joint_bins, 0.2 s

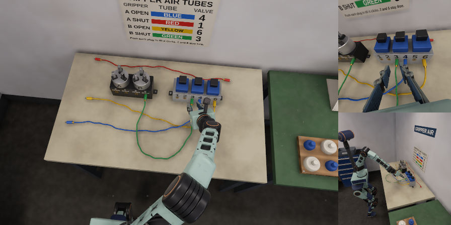R joints 51 35 24 105 58 23 78, 625 -207 118, 67 19 -72, 29 -96 1, 33. Torso joints 355. Base. Camera 141 -130 1186, 38 3 -92, 11 -99 1

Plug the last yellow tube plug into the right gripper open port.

121 124 134 136 127 131 122 60 128 128 128 128
